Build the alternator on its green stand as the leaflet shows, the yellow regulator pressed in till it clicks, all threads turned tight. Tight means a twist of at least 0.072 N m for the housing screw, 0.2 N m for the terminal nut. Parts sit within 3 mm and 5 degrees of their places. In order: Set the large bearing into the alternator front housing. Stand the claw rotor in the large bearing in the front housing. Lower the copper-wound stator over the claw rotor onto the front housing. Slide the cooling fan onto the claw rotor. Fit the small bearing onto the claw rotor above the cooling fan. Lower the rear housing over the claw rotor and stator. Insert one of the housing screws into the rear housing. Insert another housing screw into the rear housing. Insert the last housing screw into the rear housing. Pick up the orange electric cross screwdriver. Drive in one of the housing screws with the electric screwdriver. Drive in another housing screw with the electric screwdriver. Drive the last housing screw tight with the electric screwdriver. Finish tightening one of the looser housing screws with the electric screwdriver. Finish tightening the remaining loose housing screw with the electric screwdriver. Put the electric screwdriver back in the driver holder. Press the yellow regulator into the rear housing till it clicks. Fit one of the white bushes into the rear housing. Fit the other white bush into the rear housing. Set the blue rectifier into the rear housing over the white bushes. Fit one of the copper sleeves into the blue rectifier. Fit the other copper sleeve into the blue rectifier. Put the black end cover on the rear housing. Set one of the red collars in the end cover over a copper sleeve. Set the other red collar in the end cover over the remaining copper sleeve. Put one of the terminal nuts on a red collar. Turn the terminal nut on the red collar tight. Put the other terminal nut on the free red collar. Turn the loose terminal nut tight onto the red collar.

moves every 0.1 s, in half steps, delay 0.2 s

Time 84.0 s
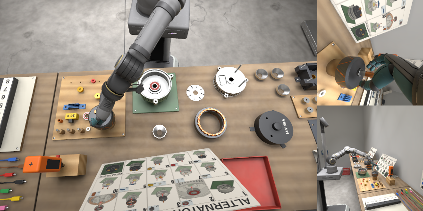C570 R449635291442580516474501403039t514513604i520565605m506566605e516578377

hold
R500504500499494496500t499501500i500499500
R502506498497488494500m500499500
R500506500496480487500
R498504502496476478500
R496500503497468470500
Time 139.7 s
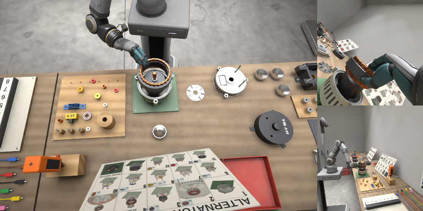C570 R486630337552571453553429453021t514521604i518555605m504556605e480551398

hold
R498496498499500494500
R495500497498500490500
R495504493498500488500
R495506495498500488500
R495508497498500490500
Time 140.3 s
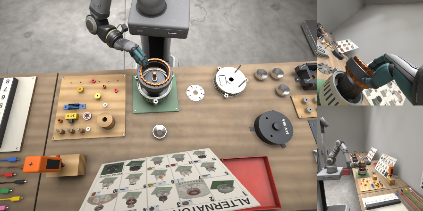C570 R486630337554570453551428453021t514521604i518555605m504556605e480552397

R498508498497500492500
R498510500
R498510500
R498510502497500496500
R498508502
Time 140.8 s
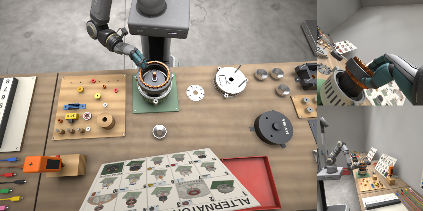C570 R485632336557568453549426453021t514521604i518555605m504556605e478555393

R498508502
R498508500
R498510500497500496500
R498510500
R498510502
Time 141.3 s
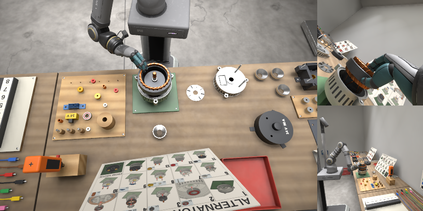C570 R485636336557567453548426453021t514521604i518555605m504556605e477557391

R498508502
R500508502
R500510502
R500510500t502523493m500492496
R498510500
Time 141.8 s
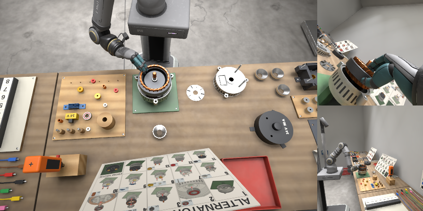C570 R486639336557567453548426453021t514521604i518555605m504556605e476559389

R498508500
R498510502
R498508502
R498510502
R498510500
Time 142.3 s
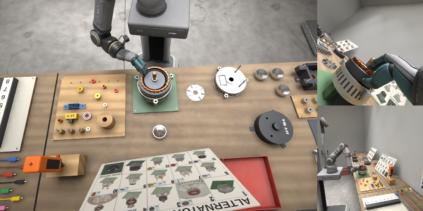C570 R486642336557567453548426453021t512521604i518554605m504556605e476561387

R498496500t505523493m500488495
R500494500
hold
R500494500498500498500
hold
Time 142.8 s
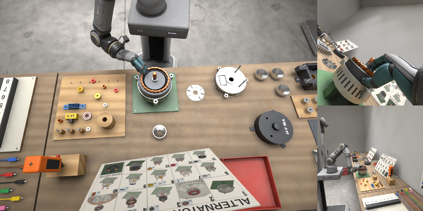C570 R485642336557567452548426453022t512522605i518555605m504558605e475562386

R500496500
R502500500500500500500t503519494i499492497m499492496
Rt501508498i500497499m500497499
Rt499500500i500501500m500501500
Rt499499500i500501500m501502500
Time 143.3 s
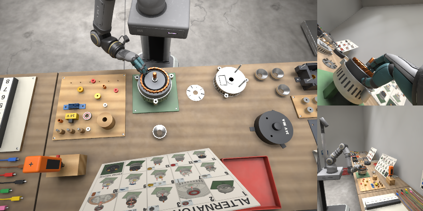C570 R485642336557567452548426453022t513521605i518555605m504556605e475561387

Rt499499500i500502500m500503500
Rt499499500i500503500m500503500
Rt500496499i500505500m500505500
Rt500492499i500508500m500507500
Rt500491499i500507500
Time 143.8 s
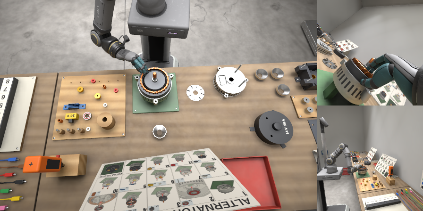C570 R486642336557567452548426453027t513518605i518558605m504559605e475561387

hold
Rt499491500
Rt499491501m499500500
R498500500
R498488500t499491501
R498472500t499490501
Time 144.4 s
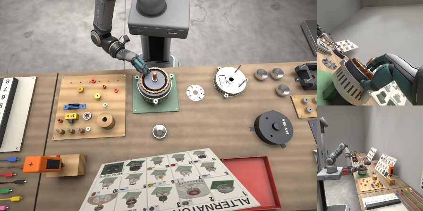C570 R486642336557567452548426454037t513516603i518565605m504566605e475561387

R498452500
R500442500t500500501
R500452500t501505500
Rt501506500
hold
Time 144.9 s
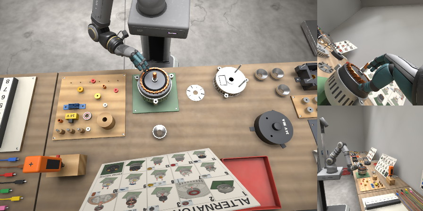C570 R486634336557567452548426453045t512507605i518565605m503566605e477557391

hold
hold
Rt500501500
hold
R498502498
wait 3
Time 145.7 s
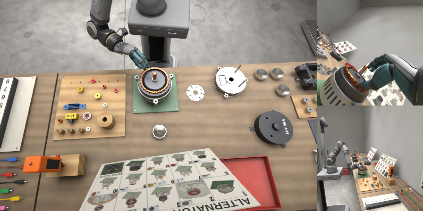C570 R486632336557567452548426453040t513513605i518565605m503566605e478555393

hold
Rt500498500i500503501m500501500
Rt500491501i501511502m501507501
Rt500483500i501516501m501515501
Rt500480498i502520498m502521500
Rt500484498m502518499
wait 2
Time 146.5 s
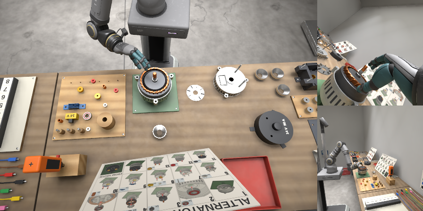C570 R485632336557567452548426453068t513499605i519581606m504579606e478555393

hold
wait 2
R500496498t500502501i500499501m500499500
R504480497502498502500t500511501i500491501m500494500
R513460494505496503500t500516501i500486501m500488500
R540446487510490512500t500512501m500488500
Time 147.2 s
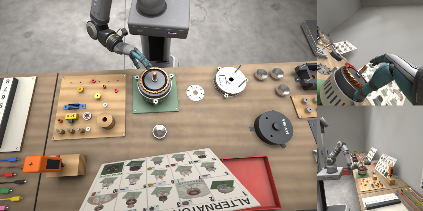C570 R485632336557567452548426453080t513490603i520589604m506589605e478555393

R569446476518482523500t500508500i500490499m500488500
R601462464524472536500t500504499i500489500m500488500
R624482456530466546500i500488500m500488500
R636506452529464552500t500506499i500488500m500488500
R640522454527464554500t500511500i500488500m500488500
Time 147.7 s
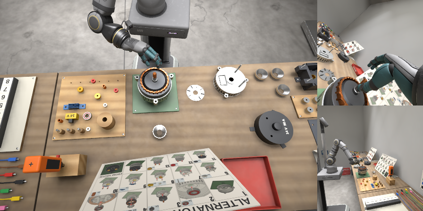C570 R498624332551579467564439452052t513505605i520569605m506571605e485548403

R636538454523466553500t500512500i500488500m500488500
R631552457519466552500t500511500i500495500m500489500
R619574461514470546500t500511500i500495500m500495500
R604592468511474541500t500510500m500496500
R581606476508480533500t500504499i500495499m500497499
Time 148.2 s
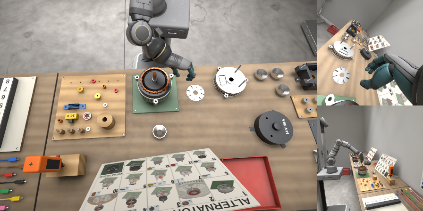C570 R525631323521597494591478465023t513518605i520554605m506554605e495549400

R558610482504484524500t500501500i500499500m500499500
R535604490503490516500t500501500i500499500m500499500
R519592495t501510498i499496499m500496499
R508574497t500502500i500501500m500501500
R502556500t500501500i500501500m500501500
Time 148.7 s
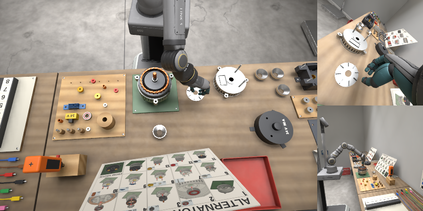C570 R540653319501600500597499477014t513524604i520551605m506551605e506560387

R498532500
R498514500
hold
R498500500
hold
